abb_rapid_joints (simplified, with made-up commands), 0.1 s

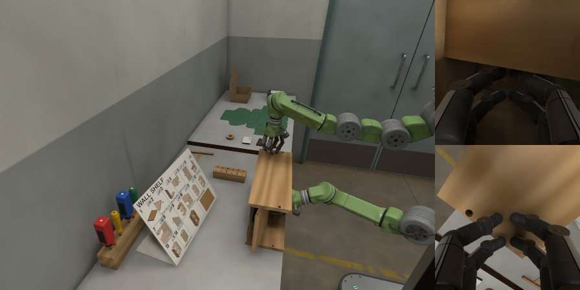R joints 1 55 26 30 57 -145 10, 686 -212 245, 0 -1 -100, 69 72 0, 8, tips 19 -13 145, 18 11 145, -18 11 145, -18 -10 145. L joints -29 -13 63 36 -47 -45 -101, 673 17 112, 92 9 -37, 37 5 93, 3, tips 19 9 147, 18 -9 147, -18 -9 146, -18 10 146. Torso joints 676. Base. Camera 644 890 916, 24 -83 -51, -96 -27 -1
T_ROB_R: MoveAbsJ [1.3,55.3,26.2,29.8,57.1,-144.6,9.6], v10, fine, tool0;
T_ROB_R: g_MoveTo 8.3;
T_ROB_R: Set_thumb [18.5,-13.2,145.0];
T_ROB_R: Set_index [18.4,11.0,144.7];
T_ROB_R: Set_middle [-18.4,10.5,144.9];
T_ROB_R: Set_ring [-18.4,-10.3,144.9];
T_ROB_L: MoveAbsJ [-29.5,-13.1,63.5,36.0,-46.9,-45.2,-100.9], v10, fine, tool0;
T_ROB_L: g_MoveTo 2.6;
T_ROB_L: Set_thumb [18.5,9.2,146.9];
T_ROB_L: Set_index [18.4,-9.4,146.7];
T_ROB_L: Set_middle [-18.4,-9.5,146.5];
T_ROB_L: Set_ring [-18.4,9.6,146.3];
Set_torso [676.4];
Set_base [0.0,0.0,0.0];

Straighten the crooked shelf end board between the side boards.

T_ROB_R: MoveAbsJ [1.2,55.1,23.7,30.9,55.4,-142.2,7.9], v150, fine, tool0;
T_ROB_R: g_MoveTo 0.0;
T_ROB_R: Set_thumb [18.3,-2.0,140.9];
T_ROB_R: Set_index [18.4,-4.3,137.8];
T_ROB_R: Set_middle [-18.4,-4.5,138.0];
T_ROB_R: Set_ring [-18.4,4.7,138.0];
T_ROB_L: MoveAbsJ [-27.7,-6.9,60.4,32.2,-46.9,-43.0,-102.3], v300, fine, tool0;
Set_torso [675.2];
